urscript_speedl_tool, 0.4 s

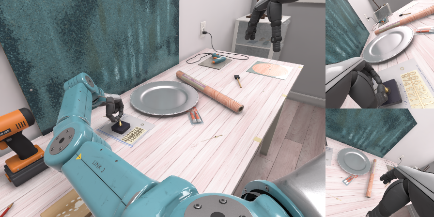R 253 151 545, 0 100 0, -19 0 98, 96, tips 15 -12 123, 21 106 124, 4 106 125. L -183 458 642, 16 99 -2, -24 2 -97, 0, tips 18 -37 106, 19 -54 107, 7 -45 66. Camera 1254, -2 54 84, 100 3 0

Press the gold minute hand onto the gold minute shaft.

speedl(in_tool([0.000, 0.000, 0.000, 0.00, 0.00, 0.00]), a=5) # right
rq_move(0) # right
set_thumb([0.000, 0.000, 0.000]) # right
set_index([0.000, 0.000, 0.000]) # right
set_middle([0.000, 0.000, 0.000]) # right
speedl(in_tool([-0.001, 0.000, 0.010, 0.00, 0.00, 0.00]), a=5) # left
rq_move(255) # left
set_thumb([0.000, 0.000, 0.000]) # left
set_index([0.000, 0.000, 0.000]) # left
set_middle([0.000, 0.000, 0.000]) # left
